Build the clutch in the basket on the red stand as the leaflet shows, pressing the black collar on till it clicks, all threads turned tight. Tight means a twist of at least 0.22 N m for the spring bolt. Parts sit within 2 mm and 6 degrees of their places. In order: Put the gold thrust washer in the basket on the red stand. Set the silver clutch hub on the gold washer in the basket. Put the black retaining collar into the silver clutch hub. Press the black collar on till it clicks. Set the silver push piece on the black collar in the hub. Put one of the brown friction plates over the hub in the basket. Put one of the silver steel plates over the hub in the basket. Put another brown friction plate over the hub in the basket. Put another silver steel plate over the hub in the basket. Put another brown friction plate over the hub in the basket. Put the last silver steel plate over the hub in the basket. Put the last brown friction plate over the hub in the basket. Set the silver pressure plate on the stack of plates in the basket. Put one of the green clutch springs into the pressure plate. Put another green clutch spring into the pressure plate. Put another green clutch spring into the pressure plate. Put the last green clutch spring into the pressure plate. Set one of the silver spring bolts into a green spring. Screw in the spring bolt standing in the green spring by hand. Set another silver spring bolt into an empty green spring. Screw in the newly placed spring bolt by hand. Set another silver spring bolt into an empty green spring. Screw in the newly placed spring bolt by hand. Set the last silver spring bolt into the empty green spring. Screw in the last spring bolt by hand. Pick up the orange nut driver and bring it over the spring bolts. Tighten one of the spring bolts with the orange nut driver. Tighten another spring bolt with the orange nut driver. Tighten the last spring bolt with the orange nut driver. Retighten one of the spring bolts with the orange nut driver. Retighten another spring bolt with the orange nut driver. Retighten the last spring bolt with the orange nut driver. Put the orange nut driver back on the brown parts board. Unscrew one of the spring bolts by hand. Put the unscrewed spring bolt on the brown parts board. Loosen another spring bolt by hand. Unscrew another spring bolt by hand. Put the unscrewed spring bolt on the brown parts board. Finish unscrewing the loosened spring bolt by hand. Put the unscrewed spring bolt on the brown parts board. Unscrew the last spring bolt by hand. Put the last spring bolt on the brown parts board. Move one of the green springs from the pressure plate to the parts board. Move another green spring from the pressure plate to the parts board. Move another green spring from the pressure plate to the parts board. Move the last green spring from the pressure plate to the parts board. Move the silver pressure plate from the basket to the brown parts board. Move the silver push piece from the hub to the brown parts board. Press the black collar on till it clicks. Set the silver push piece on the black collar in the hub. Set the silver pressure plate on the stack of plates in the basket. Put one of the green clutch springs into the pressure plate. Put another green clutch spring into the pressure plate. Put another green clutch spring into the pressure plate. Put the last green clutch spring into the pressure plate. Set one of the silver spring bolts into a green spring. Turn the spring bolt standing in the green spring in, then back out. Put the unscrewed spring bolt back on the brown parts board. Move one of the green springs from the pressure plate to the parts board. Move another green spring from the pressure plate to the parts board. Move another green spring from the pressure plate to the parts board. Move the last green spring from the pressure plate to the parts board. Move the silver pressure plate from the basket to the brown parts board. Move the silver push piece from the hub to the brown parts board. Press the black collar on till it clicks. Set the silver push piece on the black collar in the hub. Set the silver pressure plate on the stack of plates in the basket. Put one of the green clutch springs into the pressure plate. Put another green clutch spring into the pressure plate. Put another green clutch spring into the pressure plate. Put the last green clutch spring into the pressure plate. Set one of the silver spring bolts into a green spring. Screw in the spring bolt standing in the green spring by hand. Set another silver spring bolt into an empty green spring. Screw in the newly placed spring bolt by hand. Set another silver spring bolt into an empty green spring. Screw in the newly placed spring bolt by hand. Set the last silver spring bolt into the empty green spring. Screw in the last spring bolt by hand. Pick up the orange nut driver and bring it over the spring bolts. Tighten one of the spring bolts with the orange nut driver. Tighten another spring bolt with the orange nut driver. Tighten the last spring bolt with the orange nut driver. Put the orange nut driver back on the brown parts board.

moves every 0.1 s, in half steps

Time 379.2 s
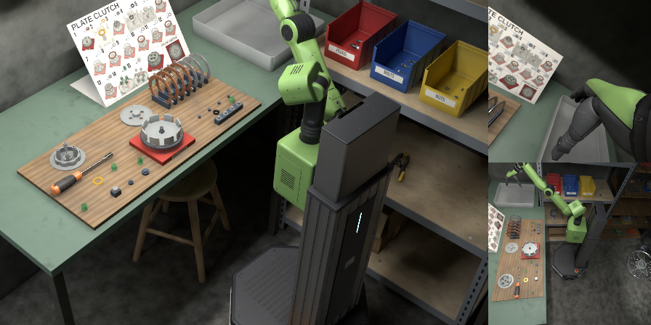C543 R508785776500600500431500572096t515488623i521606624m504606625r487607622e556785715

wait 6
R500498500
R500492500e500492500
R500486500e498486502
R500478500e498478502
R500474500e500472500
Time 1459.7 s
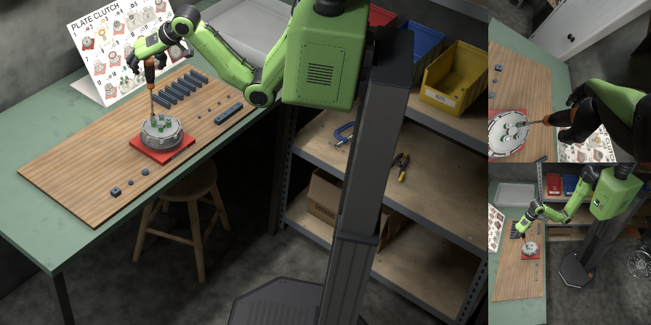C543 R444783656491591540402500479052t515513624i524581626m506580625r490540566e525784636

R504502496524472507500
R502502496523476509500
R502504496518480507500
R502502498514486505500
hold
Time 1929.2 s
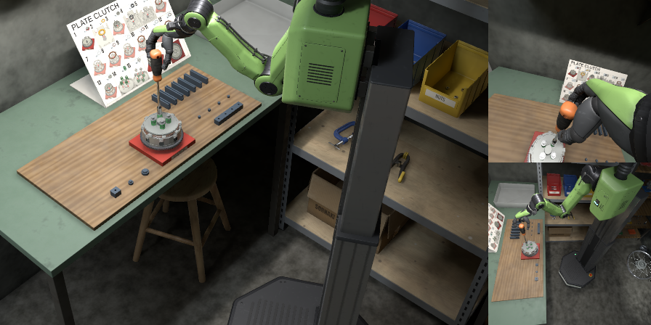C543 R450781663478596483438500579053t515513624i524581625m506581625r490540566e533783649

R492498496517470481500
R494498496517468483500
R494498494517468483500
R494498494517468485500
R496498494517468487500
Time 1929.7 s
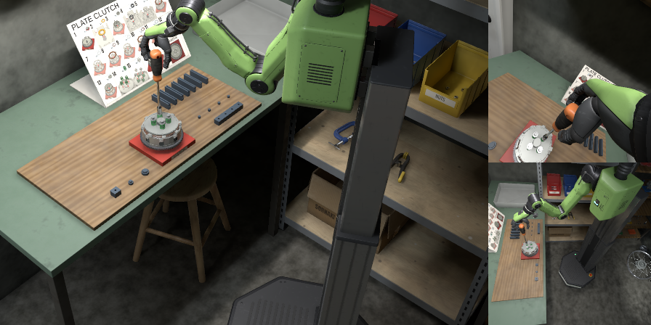C543 R449781663496600494419500558053t515513624i524580625m506581625r490540566e527781648

R496500494517466489500
R498500496517466489500
R498500496520466491500
R498500496520466493500
R500500494520466493500
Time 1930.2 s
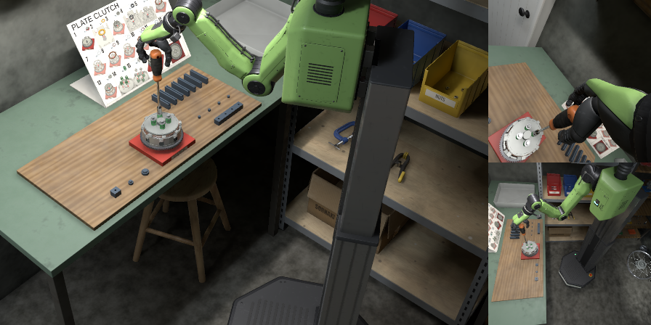C543 R449781663504599511405500531053t515513624i524580625m506581625r490540566e525781646

R500500494520468493500
R500500494520468495500
R500502496522468497500
R502502496522468499500
R502502496522470499500
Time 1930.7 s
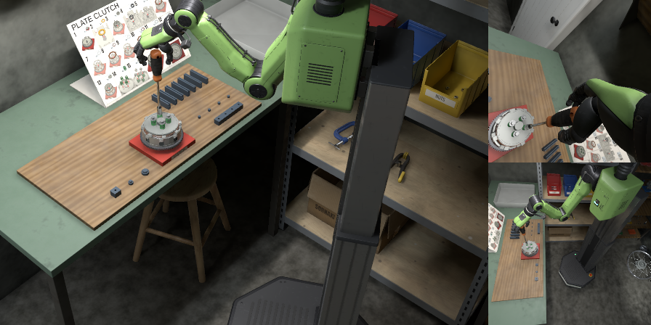C543 R449781662501595531400500503053t515513624i524580625m506581625r490540566e526782643

R502500496518476501500
R502500496512482501500
R500500498508490500500
R500500498
hold
hold
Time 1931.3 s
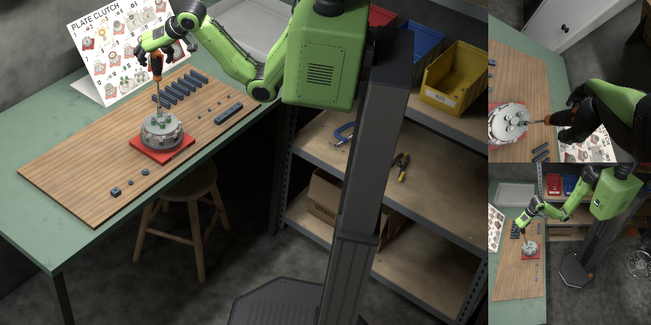C543 R449781662497592538400500492053t515513624i524580625m506581625r490540566e528783642

R500500500
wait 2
Rt500505500i500495500m500495500
hold
Rt500505500i500495500
Rt500504500i500496500m500496500
Rt500504500i500496500m500496500
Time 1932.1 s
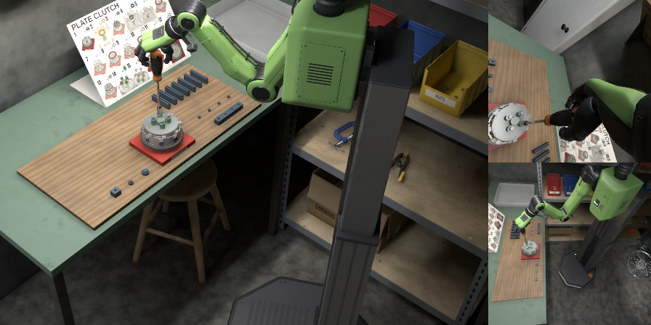C543 R449781662497592538400500492040t515519624i524574625m506575625r490540566e528783642

Rt500504500i500496500m500496500
Rt500504500i500496500m500496500
Rt500504500i500496500m500496500
Rt500505500i500496500m500496500
Rt500505500i500496500m500496500
Rt500501500i500501500m501500500
Rt502517495i499493498m500493497r500500499
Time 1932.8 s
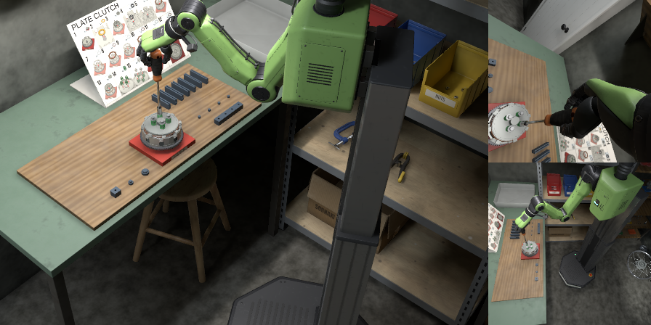C543 R449781662497592538400500492029t515524625i524568625m506569625r490540566e528783642

Rt504534487i498485495m500485494r500500497
Rt505544479i497478492m499479490
Rt505541480m499478490r500500497
Rt505541480i497477492m499477490r500500497
hold
Rr500500497
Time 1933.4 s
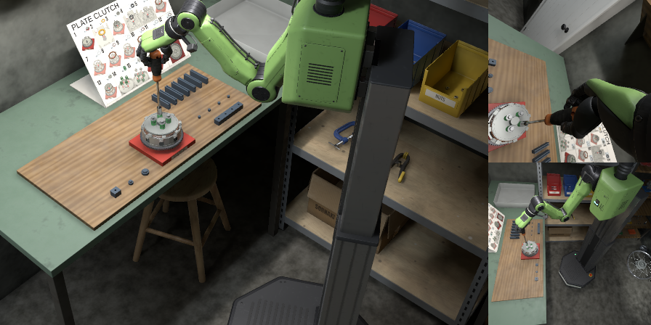C543 R449781662497592538400500492025t516527624i525566625m507568625r490540561e528783642

hold
Rt505542479i495479492r500501497
hold
hold
R500500500498504500500r500501499
R500500500496506500500
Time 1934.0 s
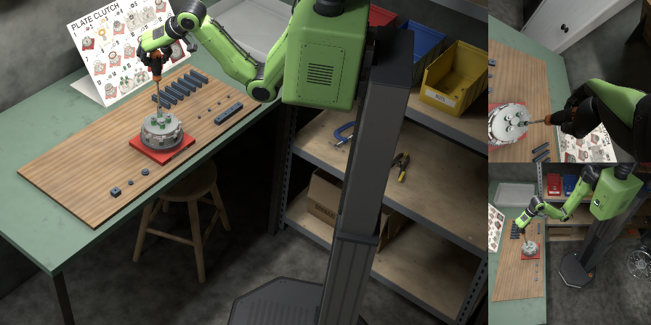C543 R449781662497593538400500492025t515527624i524567625m507568625r490541557e527783642

R500500502494508500500
R500500502492510498500t506542479r500501499
R500500502492512498500
R500500502492512500500
R500500502492512500500
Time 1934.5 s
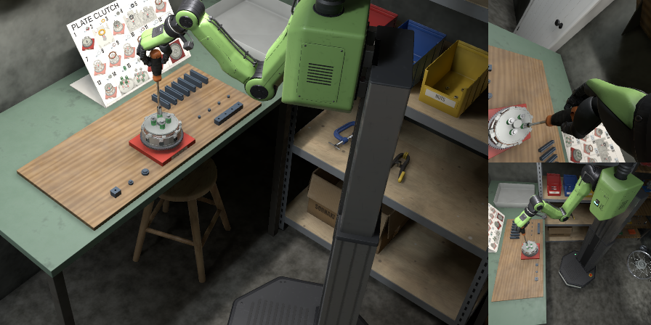C543 R449781662500595532400500501025t514527624i524566625m507568625r490543556e526783643

R500498502492512500500
R500498502492512500500
R500498502492512500500
R500498502492512500500
R500498502492512500500t509542479
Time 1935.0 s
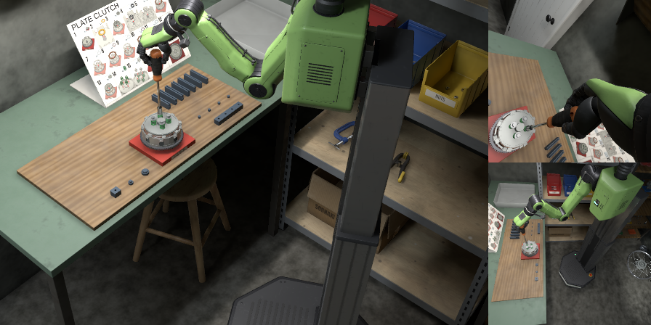C543 R449781662503597525401500511025t513527624i524566625m507568625r490543556e526782644

R500498500492512500500
R500498500492510500500
R500498500494510500500
R500500500494508500500t511542479
R500498500496506500500
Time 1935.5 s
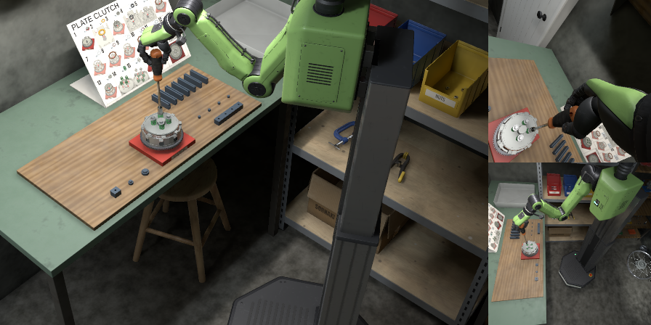C543 R449781663504598519402500520025t512527624i524566625m507568624r490543556e525781645

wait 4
Rt511543478
hold
R500498498
hold
hold
R502498498496504502500
R502498500494508502500t512543478
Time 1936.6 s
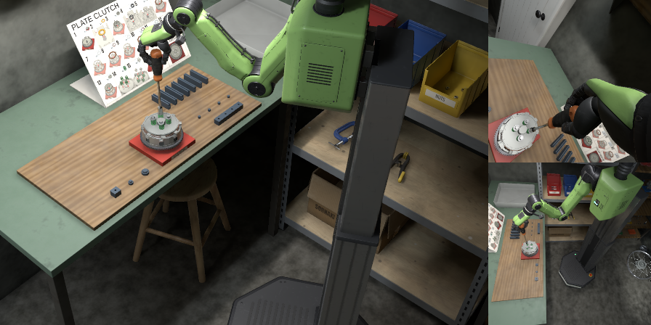C543 R450781662504598518402500521025t513527624i524566625m507568624r490543556e525781645

R502498500494512502500
R502498500492512502500
R502498500492512502500
R502498500494510502500
R502498500496506500500
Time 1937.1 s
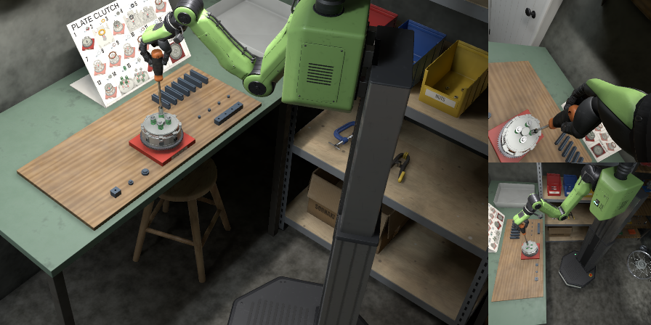C543 R450781663504599513405500530025t514527624i525566625m507568624r490543556e525781646

hold
hold
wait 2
R500496498498502502500t512543478
R500496498498504502500
R500494498
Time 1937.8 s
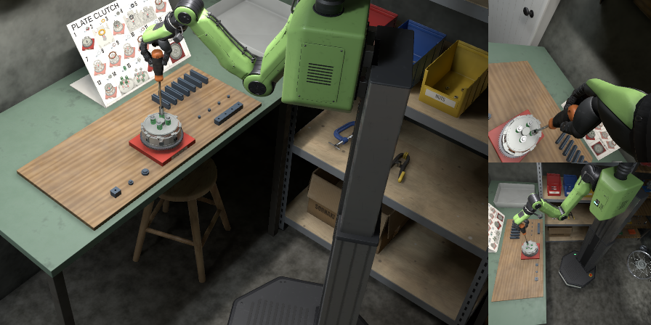C543 R451781663504599512405500531025t518527624i524567625m507567624r490543556e525781646

R498492498498504502500
R498490498498504502500
R500490498498504502500
Rt505543478i497478491
hold
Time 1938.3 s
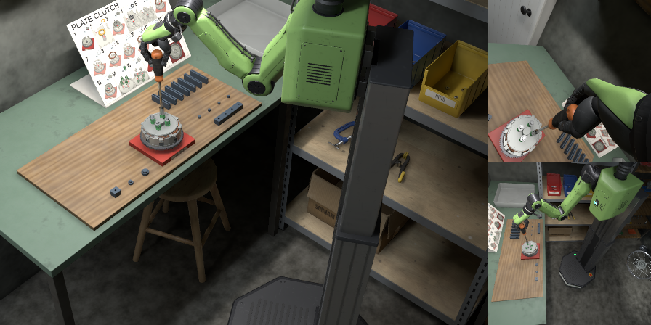C543 R450780663505599511406501533025t520527624i525567625m507567624r490543556e525781646

hold
R500492496
hold
Rt504543478
hold
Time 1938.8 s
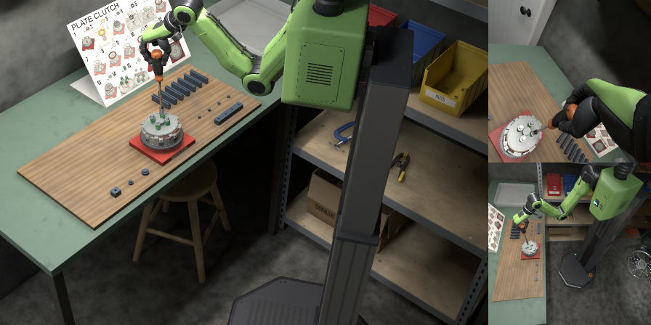C543 R450780663504599511406501533024t520527624i526566625m507567624r490543556e525781646

hold
R500496498
R500498498
R502500498t504542479i495479492m498479491
R502500496
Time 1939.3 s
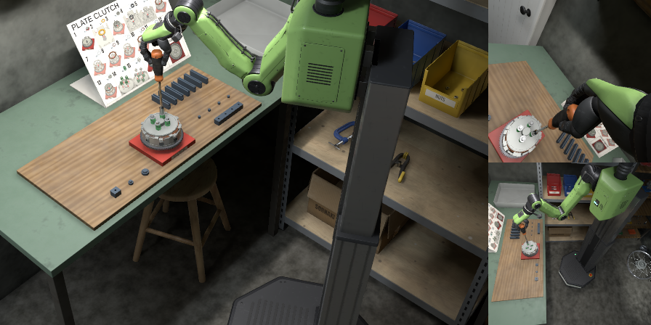C543 R450781663504599511406501534025t519527624i525566625m507567624r490543556e525781646

R502502496
hold
hold
Rt503542479i497478492
R500498498
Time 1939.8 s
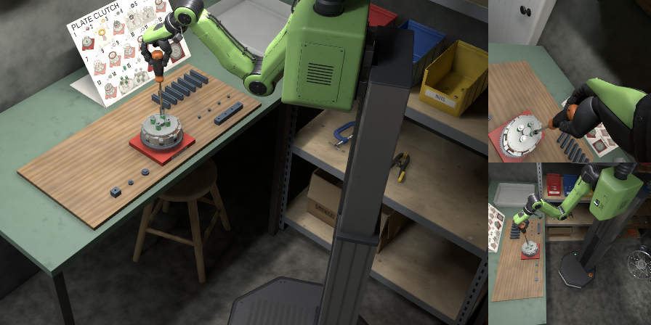C543 R451781663504599511406500534025t518527624i524567625m507567624r490543556e526781646

hold
hold
R500498496
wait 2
Rt501523492i498489496m499489496
Rt499500500i500499500m500499500
Rt500499500i500502500m500501500
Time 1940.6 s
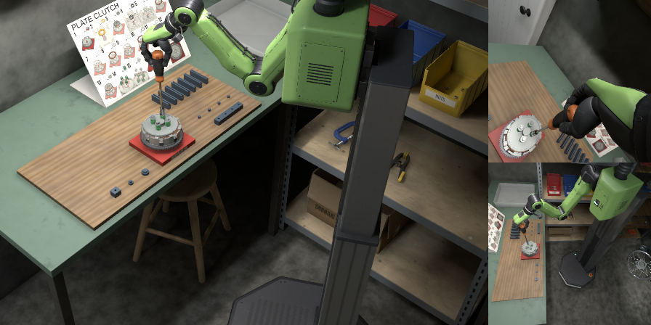C543 R451781663504599511406500534028t518525625i525567625m506568625r490543556e526781646

Rt500498500i500503500m500503500
Rt501498500i500504500m500504500
Rt500492499i500507500m500508500r500499502
Rt498487499i500511500m500513500r500499505
Rt498490500i499509500m500508500r500497506
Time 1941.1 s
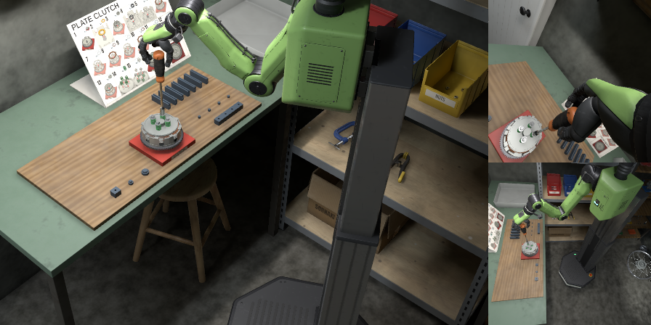C543 R451781663504599510406500534049t517515624i525578625m507580625r490542559e526781646

Rt498495500i499505500r500498506
Rr500499505
R500500500502498500500t499501500
R502500500504496500500
R502500498506490498500r500500501
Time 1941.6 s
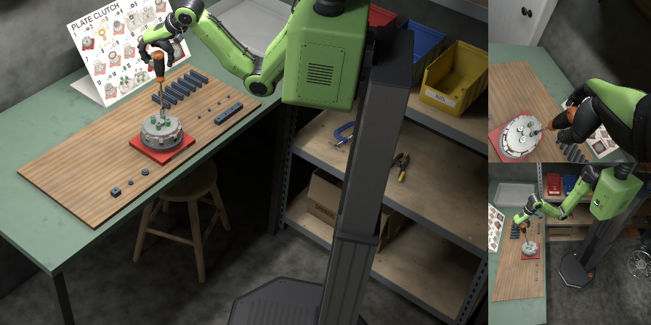C543 R451781663504599512405500532053t515513624i524580625m507581625r490540565e526782646

R502500498510484495500
R500500498514480495500
R502500498514478497500
R502500498512480497500
R502498498510486499500
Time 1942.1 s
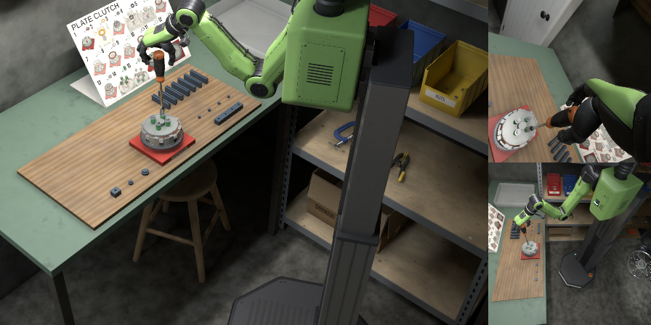C543 R451781663504597523401500515053t515513624i524580625m507581625r490540566e527782645

R500500498506492500500
hold
hold
R500500500
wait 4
R500500500
hold
hold
Rt500505500i500495500m500495500
R500500500
